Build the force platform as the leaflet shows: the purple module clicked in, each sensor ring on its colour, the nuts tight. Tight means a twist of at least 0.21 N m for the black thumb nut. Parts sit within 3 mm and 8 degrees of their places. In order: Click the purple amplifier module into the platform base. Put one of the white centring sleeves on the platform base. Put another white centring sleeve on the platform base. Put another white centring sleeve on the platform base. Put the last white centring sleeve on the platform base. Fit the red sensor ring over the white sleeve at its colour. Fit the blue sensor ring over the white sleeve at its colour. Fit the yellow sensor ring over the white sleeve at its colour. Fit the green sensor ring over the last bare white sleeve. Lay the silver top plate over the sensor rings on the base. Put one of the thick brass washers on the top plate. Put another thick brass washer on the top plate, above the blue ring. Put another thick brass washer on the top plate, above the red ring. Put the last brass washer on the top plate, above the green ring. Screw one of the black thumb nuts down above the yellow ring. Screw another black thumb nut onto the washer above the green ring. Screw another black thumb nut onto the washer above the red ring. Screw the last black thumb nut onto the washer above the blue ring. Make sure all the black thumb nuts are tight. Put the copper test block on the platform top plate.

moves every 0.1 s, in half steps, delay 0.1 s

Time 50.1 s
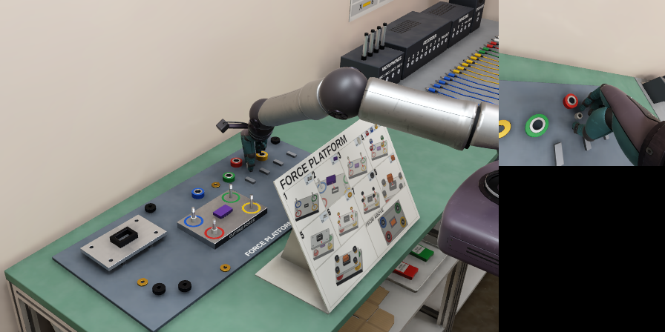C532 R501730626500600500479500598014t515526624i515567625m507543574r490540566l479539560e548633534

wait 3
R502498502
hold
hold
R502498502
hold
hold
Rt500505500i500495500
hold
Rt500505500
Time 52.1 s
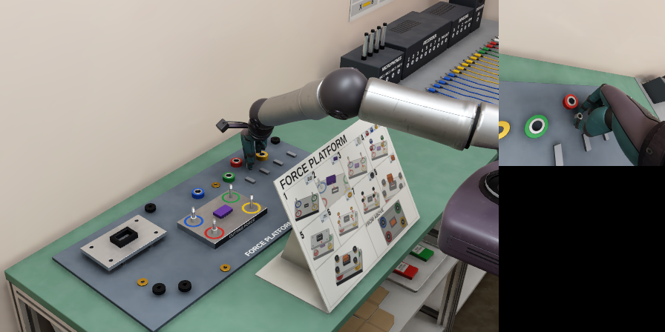C532 R501730626500600500479500598001t515534624i516558625m507543573r490540565l479539559e548633534

Rt502515495i503487495m500500497r500500497l501501497
R502488500i502487495m500500497r500500497l501500497
R502466500m500500497l500500498
R501436494500496502500m500500497r500500497l500500498
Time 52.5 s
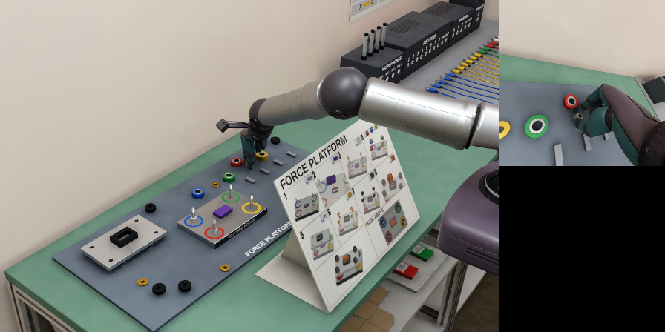C532 R501730626500600500479500598001t515535624i517558625m507543569r490540561l479540555e548633534

R500404484500490502500
R494396456500482500500m500500497r500501497l500501498
R483410418500476500500
R474440382500472500500
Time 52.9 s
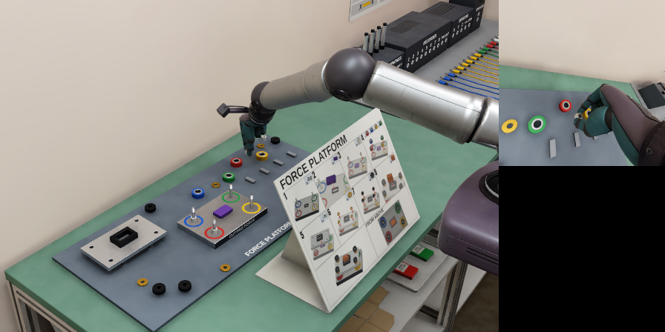C532 R500716623499600500474500596001t515535624i516558625m507544566r490541558l479540553e549622532

R467468359500470500500m500501498r499501499l500501499
R466486351500470500500
R467496351500470498500
R471502365500474498500m500501499r500501499l500501499
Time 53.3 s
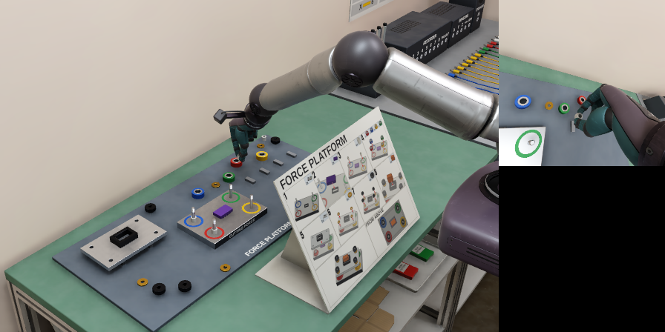C532 R494711601499600500459499591001t515535624i516558625m507545564r490542557l478541552e551609520

R477510390500478500500
R483512422500484500500
R492510455
hold
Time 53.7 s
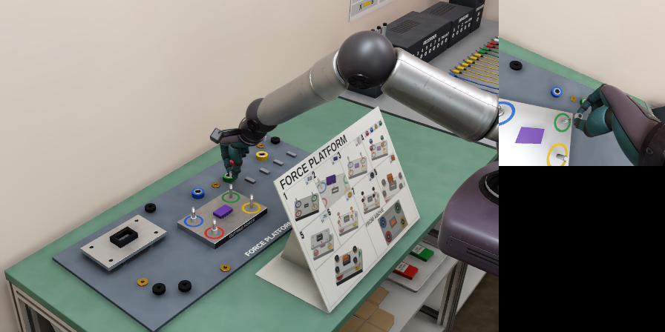C532 R490712584500600501448499586002t515535624i516558625m507545563r490542556l478542551e552605510

R501500494498498500500
hold
hold
hold
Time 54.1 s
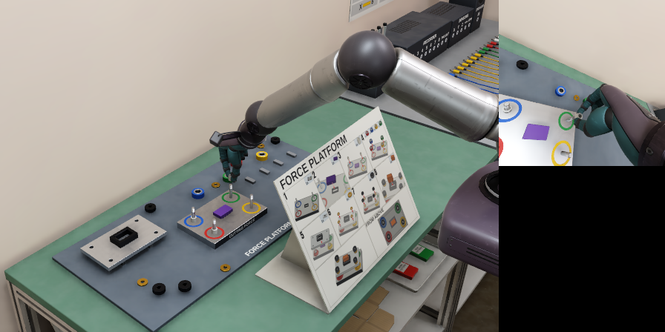C532 R490713583500600500447500585002t515535624i516558625m507545563r490542556l478542551e552605509

R502502500
R502506500
R502510500
R502512500
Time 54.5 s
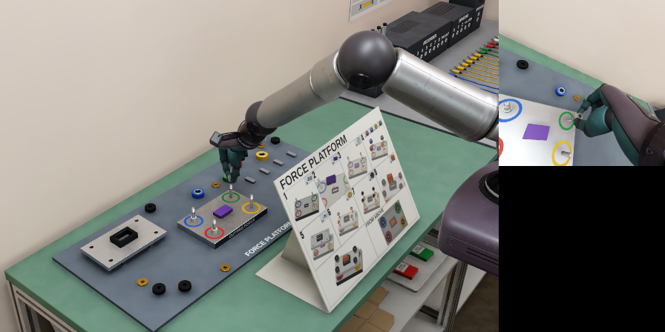C532 R490713583500600500447500585002t515535624i516558625m507545563r490542556l478542551e552605509

R502514500
R502514500
R502512500
R502512500
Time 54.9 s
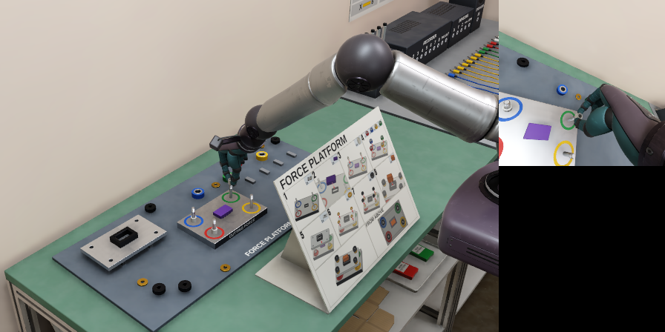C532 R490716583500600500447500585002t515535624i516558625m507545563r490542556l478542551e551607510

R502512500
R502514500
R502514500
R502514500
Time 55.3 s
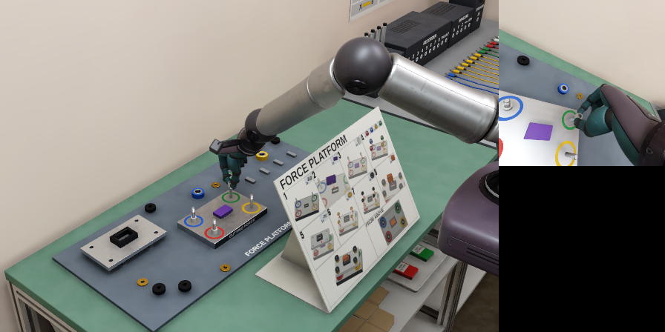C532 R490718583500600500447500585002t515535624i516558625m507545563r490542556l478542551e551608510

R502512500
R502512500
R502512500
R504514499t503515495r500501500
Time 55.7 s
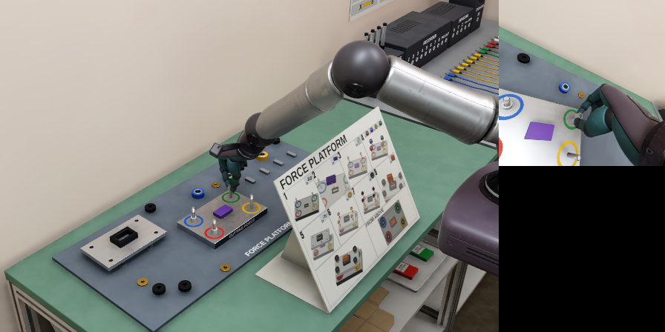C532 R489720583500600500447500585002t515535624i516558625m507545563r490542556l478542551e550610510

R504514501
R502514502
R502512502
R502512500
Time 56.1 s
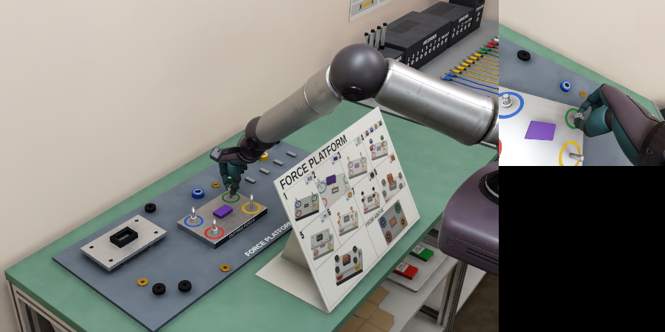C532 R490722583500600500447500585002t515535624i516558625m507545563r490543556l478542551e549611510

R502512500
R502514500
R502512500
R502510500
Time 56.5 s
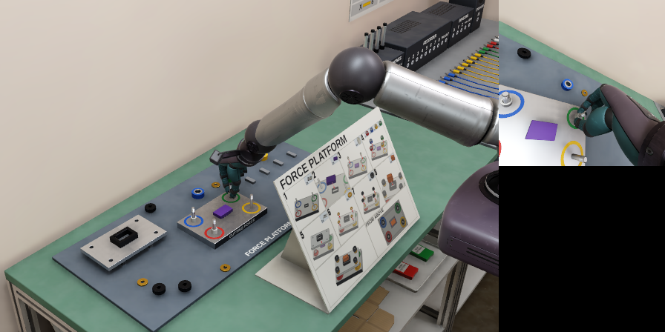C532 R489724583500600500447500585002t515535624i516558625m507545563r490543556l478542551e549613511

hold
hold
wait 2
Rt502507498i501493498
Rt501500500i500499500
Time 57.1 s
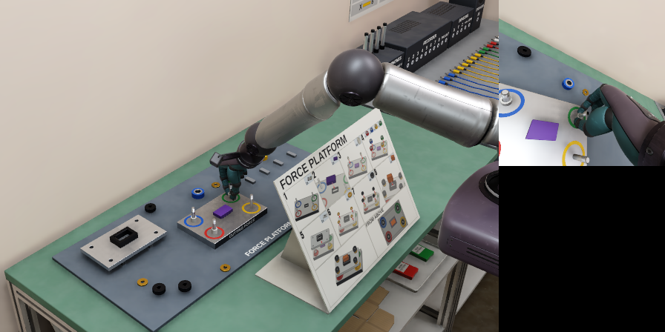C532 R489726583500600500447500585002t515535624i516558625m507545563r490543556l478542551e548614511

Rt500498500i500502500
Rt500496500i500504500
Rt500493500i499508500m500500502r500499502l500499501
R504498501t500493500i499509500m500498507r500500504l501497503
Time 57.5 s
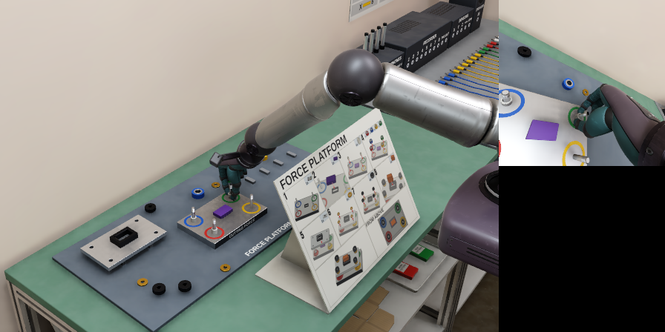C532 R489726583500600500447500585005t515532624i516560625m507545563r490543556l478542551e548614511

Rt500496500i499508500m500499504r500499504l500499504
Ri499506500m499499506r500498506l501498504
Ri500501500m499500505r500498505l500499506
Ri500498500r500499504
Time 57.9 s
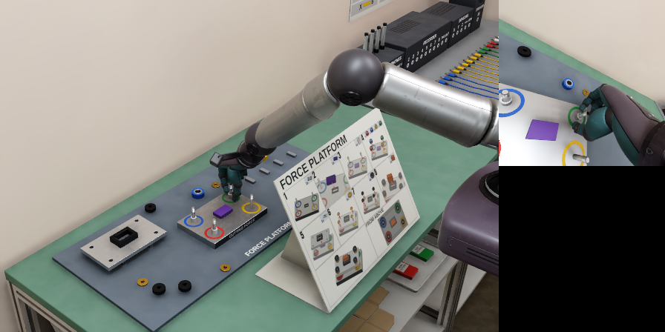C532 R490726583500600500447500585015t515527624i515570625m507544568r490542561l478540555e548614511

R502486500m500500503
R502462500m500500502r500500502
R508436513500502502500
R515412536499506504500i500499500l501500500
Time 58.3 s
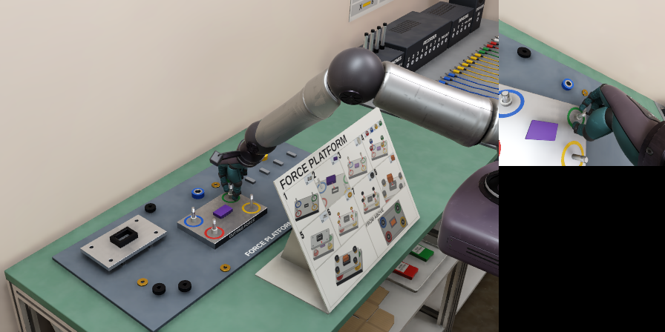C532 R489724583500600500447500585014t515527624i515568625m506543573r490540565l478539559e549613511

R526414573499510506500
R538438612497514506500
R545468637495516507500
R549486653495516509500e524506618
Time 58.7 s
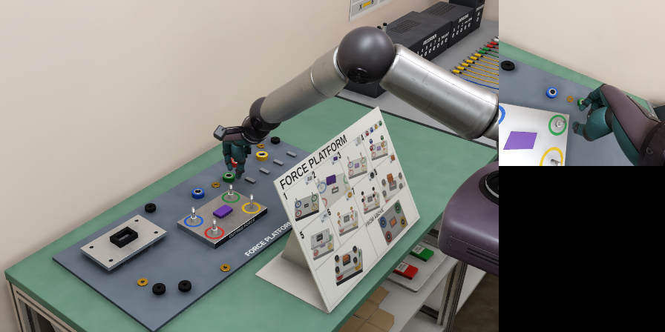C532 R492713589498600500450499587014t515527624i515568625m506543574r490540566l479539559e553604516

R552492656495518511500
R552496658495518511500
R552498658495518511500
R554498660495518511500
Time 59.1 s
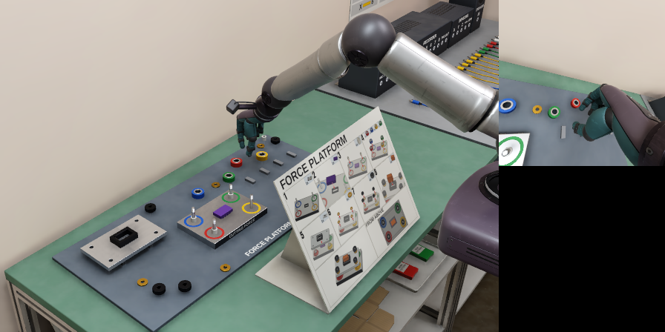C532 R499711616493600497459500591014t515527624i515568625m506543574r490540566l479539559e557606535

R554498658495518511500
R554498658498518512500
R551504654498518512500
R550516647497518510500
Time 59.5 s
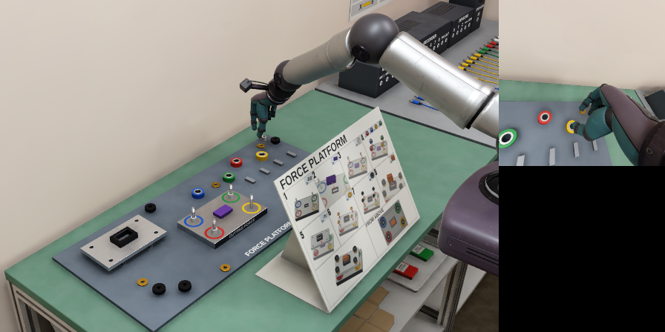C532 R506711638488599495467500594014t515527624i515568625m506543574r490540566l479539559e563612553

R543534621497516510500
R532550584499514508500
R519548548
R509532521501506504500
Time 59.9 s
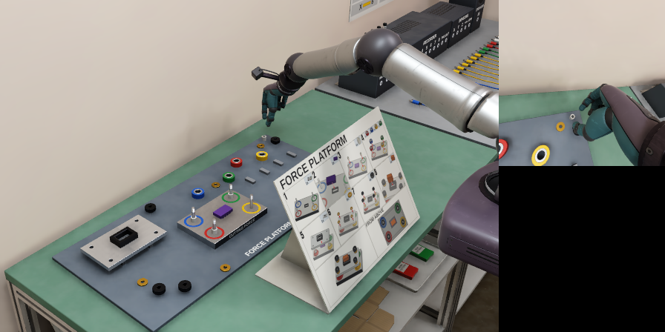C532 R513715661481598495477501597014t515527624i515568625m506543574r490540566l479539559e570626567

hold
hold
hold
hold
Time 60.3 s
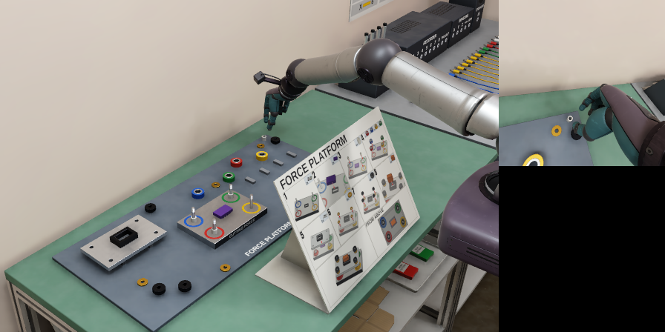C532 R514719664480598496480500598014t515527624i515568625m506543574r490540566l479539559e570631569

R496516499
R490534497
R488550498
R488554500
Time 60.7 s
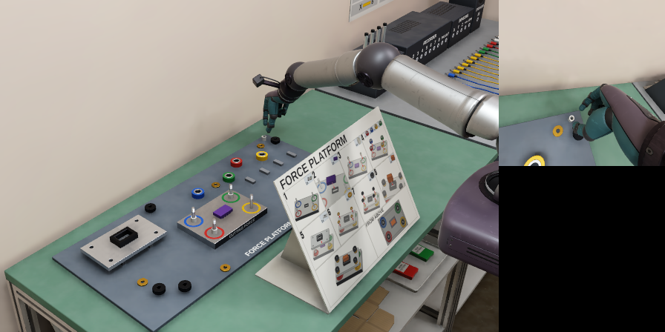C532 R513722664480598496480500598014t515527624i515568625m506543574r490540566l479539559e570633569

R494546499
R498534498
R500520498
hold
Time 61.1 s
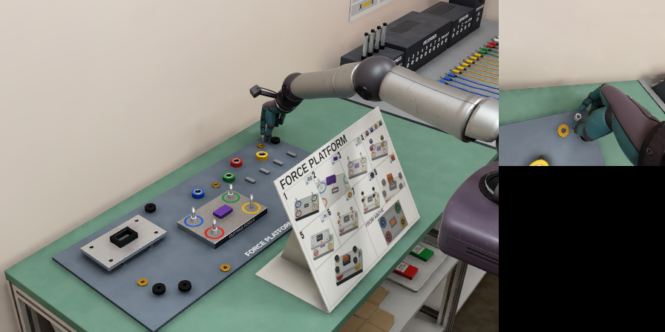C532 R512730664480598496480500598014t515527624i515568625m506543574r490540566l479539559e570641570

hold
hold
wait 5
Rt500504500i500495500
hold
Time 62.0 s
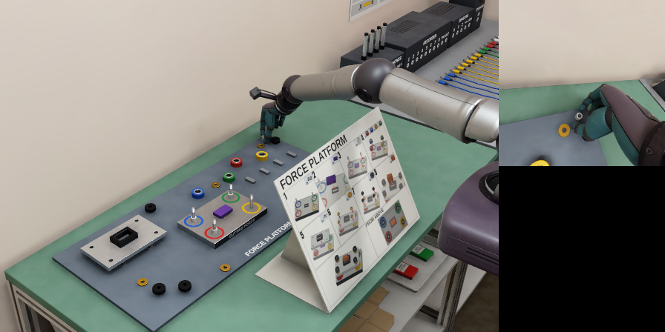C532 R512730664480598496480500598014t515527624i515568625m506543574r490540566l479539559e570642570

Rt500505500i500495500
Rt500504500i500495500
Rt500504500i500495500
Rt500504500i501495500
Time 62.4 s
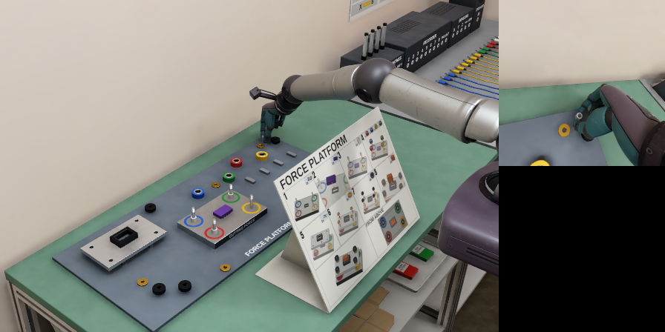C532 R512730664480598496480500598006t515532624i515561626m506543574r490540566l479539559e570642570

Rt500505500i501494500
Rt500501500i500498500
Rt501506498i501494498m500500499r500500499
Rt501512496i502489495m500500497r500500497l500500498
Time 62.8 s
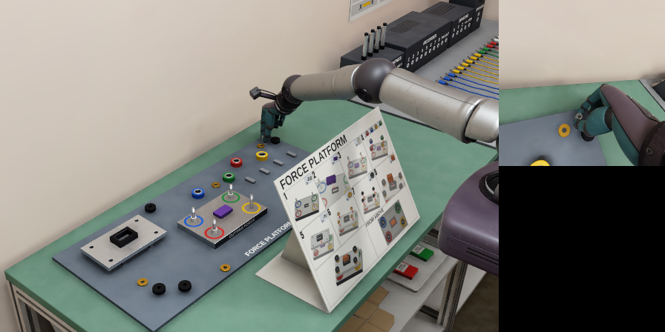C532 R512730664480598496480500598003t515533625i516558626m506544574r490540566l479539559e570642570

Rt501515494i502486494l501500497
Rt501514495m500500497r500500497
Rt501515495i502486495m500500497r500500497l501501497
Rm500500497r500500497
